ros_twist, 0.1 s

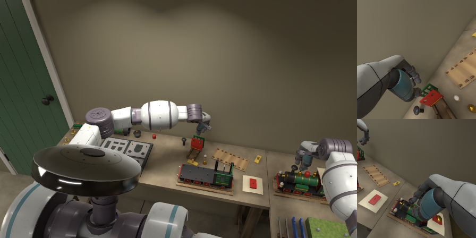R 600 -682 255, 0 0 -100, 100 1 0, 13, tips 22 41 153, 34 75 155, 9 74 154. L 842 -197 147, 9 15 -98, -93 36 -3, 12, tips 22 -41 153, 34 -74 154, 9 -74 154. Base. Camera -211 -284 1115, 75 15 -64, 21 -98 1

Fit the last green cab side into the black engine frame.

right_twist: {linear: {x: 0.000, y: 0.000, z: 0.000}, angular: {x: 0.00, y: 0.00, z: 0.00}}
right_gripper: {position: 0.013}
right_thumb: {thumb_x: 0.000, thumb_y: 0.000, thumb_z: 0.000}
right_index: {index_x: 0.000, index_y: 0.000, index_z: 0.000}
right_middle: {middle_x: 0.000, middle_y: 0.000, middle_z: 0.000}
left_twist: {linear: {x: 0.022, y: -0.005, z: -0.038}, angular: {x: -0.02, y: -0.05, z: 0.25}}
left_gripper: {position: 0.013}
left_thumb: {thumb_x: 0.000, thumb_y: 0.000, thumb_z: 0.000}
left_index: {index_x: 0.000, index_y: 0.000, index_z: 0.000}
left_middle: {middle_x: 0.000, middle_y: 0.000, middle_z: 0.000}
cmd_vel: {linear: {x: 0.000, y: 0.000}, angular: {z: 0.00}}
